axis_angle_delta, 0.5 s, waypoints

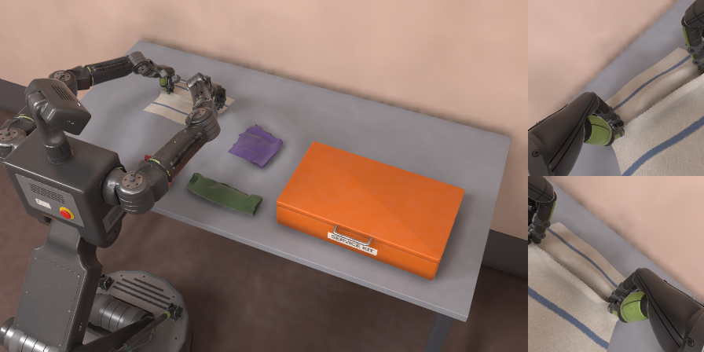R 704 -75 33, 1 4 -100, 100 1 1, 0, tips 14 38 125, 21 52 126, 5 51 125, -13 47 122, -28 49 109. L 724 121 32, 2 -5 -100, -99 15 -2, 0, tips 15 -38 125, 21 -52 126, 4 -52 126, -12 -47 122, -28 -49 110. Base. Camera -788 -1031 1562, 60 30 -74, 42 -91 -2

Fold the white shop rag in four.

right position: -0.1 -0.1 2.0; rotation: -0.39 -0.92 -0.02 0.3; thumb: 0.3 2.0 -0.8; index: -0.1 -1.2 -0.5; middle: 0.0 -0.5 -0.2; ring: 0.0 0.0 0.0; little: 0.0 0.0 0.0
left position: -0.1 0.1 2.0; rotation: -0.38 -0.92 -0.02 0.7; thumb: 0.2 -2.2 -0.9; index: -0.1 1.3 -0.5; middle: 0.1 0.7 -0.3; ring: 0.0 0.0 0.0; little: 0.0 0.0 0.0
base: 0.0 0.0 0.0
